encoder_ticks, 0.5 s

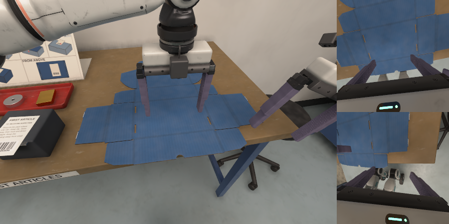R joints 65 81 -47 117 -68 96 -133, 357 -306 69, 0 36 -93, -14 -92 -36, 128. L joints 104 2 -86 77 103 -97 77, 437 -54 88, 0 0 -100, 0 -100 0, 128. Torso joints 204. Base. Head -6 46. Camera 150 -8 374, 69 -7 -72, -10 -99 0
2791,2969,1513,3374,1278,3137,531,128,3231,2068,1068,2929,3217,943,2924,128,204,0,0,2048,1979,2571

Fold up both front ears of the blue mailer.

3037,2862,1257,3379,1259,3126,576,128,3231,2069,1068,2929,3218,943,2924,128,204,0,0,2048,1978,2571
